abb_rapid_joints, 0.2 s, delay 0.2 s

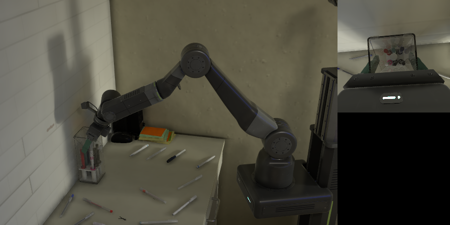R joints 9 52 62 -10 38 20, 765 -202 168, 44 -18 -88, -37 -93 0, 88. Torso joints 416. Base. Camera 630 1256 977, -12 -90 -43, -99 13 -1
MoveAbsJ [9.0,52.3,62.2,-10.4,37.8,19.6], vmax, fine, tool0;
g_MoveTo 87.9;
Set_torso [416.4];
Set_base [0.0,0.0,0.0];

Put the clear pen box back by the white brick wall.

MoveAbsJ [9.1,53.3,61.3,-10.1,37.7,19.4], vmax, fine, tool0;
g_MoveTo 81.9;
Set_base [0.0,0.2,0.0];
